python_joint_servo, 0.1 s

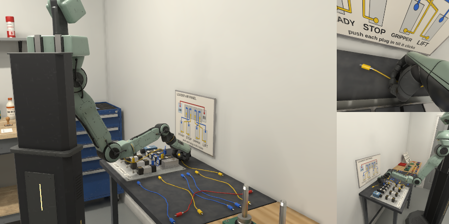R joints 35 20 85 -12 -67 42, 617 -387 -7, 25 8 -97, 32 -95 0, 0, tips 23 46 129, 27 62 131, 8 53 78, -14 49 70. Torso joints 668. Base. Camera -1187 -768 651, 95 24 -19, 25 -97 0
arm.servo_j([0.610, 0.356, 1.479, -0.206, -1.174, 0.736])
arm.gripper.move(0.000)
arm.move_thumb(0.023, 0.046, 0.129)
arm.move_index(0.027, 0.062, 0.131)
arm.move_middle(0.008, 0.053, 0.078)
arm.move_ring(-0.014, 0.049, 0.070)
torso.move(0.668)
base.move(0.000, 0.000, 0.000)

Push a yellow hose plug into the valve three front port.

arm.servo_j([0.611, 0.354, 1.478, -0.206, -1.172, 0.735])
arm.move_thumb(0.022, 0.041, 0.128)
arm.move_index(0.025, 0.069, 0.129)
arm.move_middle(0.008, 0.053, 0.085)
arm.move_ring(-0.014, 0.048, 0.076)
